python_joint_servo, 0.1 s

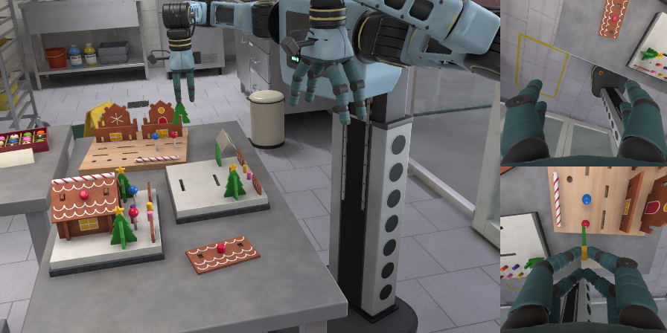R joints 89 85 -81 137 -85 95 -12, 331 -284 175, 0 0 -100, -43 -90 0, 2, tips 18 -8 130, 19 10 130, -19 5 130, -19 -5 130. L joints 109 79 -79 120 -71 114 -45, 358 327 301, 0 0 -100, 0 -100 0, 112, tips 19 66 131, 19 -66 131, -19 -66 131, -19 66 131. Torso joints 673. Base. Camera 916 945 563, -49 -77 -41, -83 56 -4
right.servo_j([1.556, 1.481, -1.418, 2.396, -1.476, 1.665, -0.208])
right.gripper.move(0.002)
right.move_thumb(0.018, -0.008, 0.130)
right.move_index(0.019, 0.010, 0.130)
right.move_middle(-0.019, 0.005, 0.130)
right.move_ring(-0.019, -0.005, 0.130)
left.servo_j([1.902, 1.387, -1.377, 2.089, -1.243, 1.984, -0.794])
left.gripper.move(0.112)
left.move_thumb(0.019, 0.066, 0.131)
left.move_index(0.019, -0.066, 0.131)
left.move_middle(-0.019, -0.066, 0.131)
left.move_ring(-0.019, 0.066, 0.131)
torso.move(0.673)
base.move(0.000, 0.000, 0.000)

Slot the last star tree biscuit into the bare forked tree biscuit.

right.servo_j([1.649, 1.239, -1.436, 2.417, -1.398, 1.691, 0.023])
right.gripper.move(0.000)
right.move_thumb(0.018, 0.003, 0.125)
right.move_index(0.019, -0.008, 0.121)
right.move_middle(-0.019, -0.011, 0.121)
right.move_ring(-0.019, 0.010, 0.122)
left.servo_j([1.914, 1.388, -1.388, 2.088, -1.240, 1.984, -0.794])
